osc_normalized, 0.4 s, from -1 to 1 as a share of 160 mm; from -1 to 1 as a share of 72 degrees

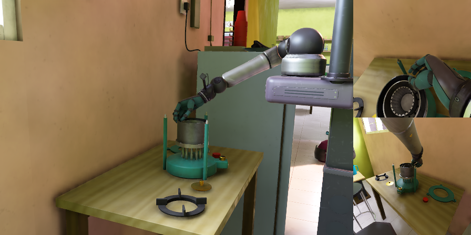R 545 -11 220, -4 69 -72, 100 0 -6, 11, tips 13 40 122, 21 64 127, 4 67 126, -14 64 124, -28 70 109. Base. Camera -120 1161 470, 50 -85 -18, -86 -51 2

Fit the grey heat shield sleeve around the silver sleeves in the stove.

[0.000, 0.000, 0.000, 0.000, 0.000, 0.000, 1.00, 0.022, 0.067, -0.026, 0.000, 0.000, 0.000, 0.000, 0.000, 0.000, 0.000, 0.000, 0.000, 0.000, 0.000, 0.000, 0.000, 0.000, 0.000]
